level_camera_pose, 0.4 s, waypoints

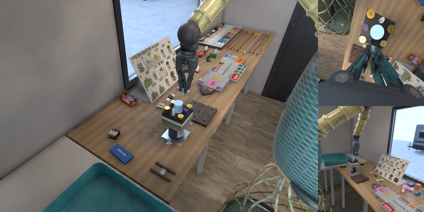R 113 481 739, 1 100 1, -87 0 49, 11. Base. Camera 744, 0 63 78, 100 0 0
R528620435501600501413500549011 B500500500

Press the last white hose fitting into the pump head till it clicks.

R528632434500600500413500549000
